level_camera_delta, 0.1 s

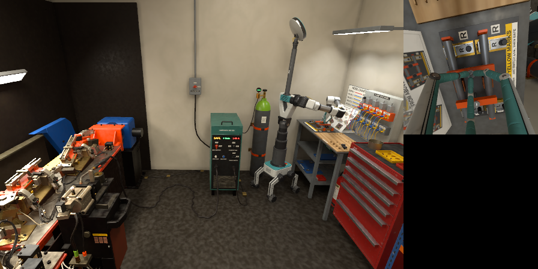R 1547 897 2725, 0 100 0, -75 0 66, 10, tips 0 -11 198, 11 6 199, -9 5 199. Base. Camera 1830, 0 36 93, 100 0 0

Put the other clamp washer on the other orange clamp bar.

R500509500500500500490t500507498i489494496m510494496 B500500500
